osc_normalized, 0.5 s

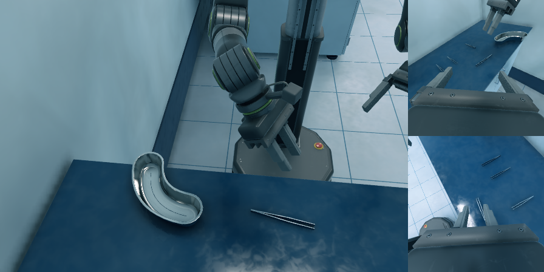R 697 -92 207, 25 53 -81, 90 -43 -1, 34. L 582 118 220, 63 -62 -48, -76 -61 -22, 110. Camera 1114 -169 736, -65 -14 -75, -14 99 -6

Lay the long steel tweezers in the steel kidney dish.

[0.150, 0.153, 0.027, -0.072, 0.019, 0.134, 0.38, -0.002, 0.005, -0.001, 0.000, -0.012, 0.001, -1.00]
